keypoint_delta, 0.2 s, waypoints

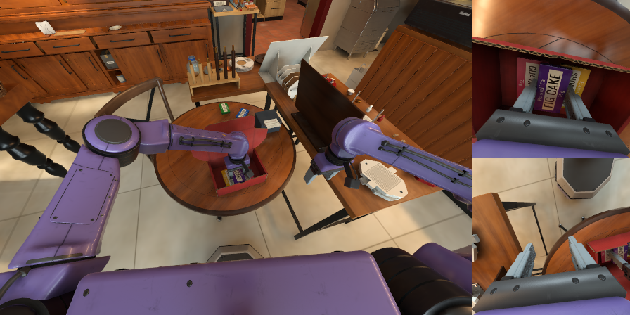R 283 487 258, 0 100 0, -97 0 -23, 66. L 4 627 352, 1 100 0, -94 1 -33, 54. Base. Head -4 55. Camera 659, 0 82 57, 100 0 0

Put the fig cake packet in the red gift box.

R491497510497500502499499495 L500500500505500501496500498 B500500500 E500500
